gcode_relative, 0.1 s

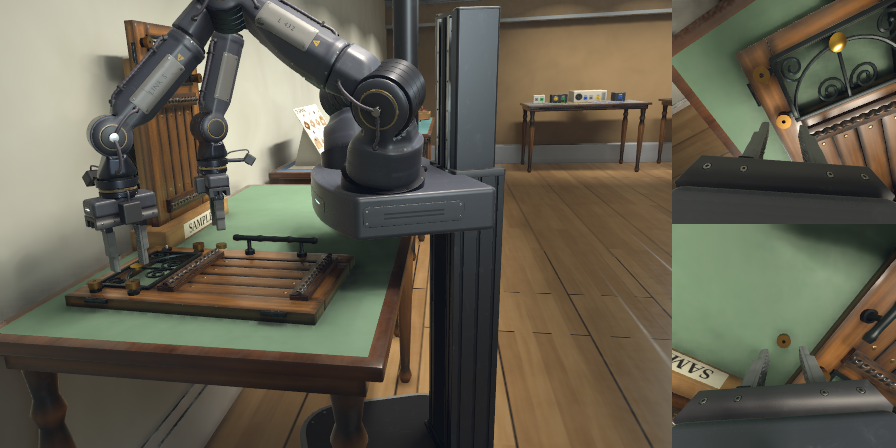R 396 -129 67, 0 0 -100, -25 97 0, 42. L 536 170 85, 0 0 -100, -79 -61 0, 42. Base. Camera 300 1126 385, -14 -95 -26, -99 16 -4

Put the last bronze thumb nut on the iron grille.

T1 G91 G1 X-0.6 Y-0.1 Z-4.9
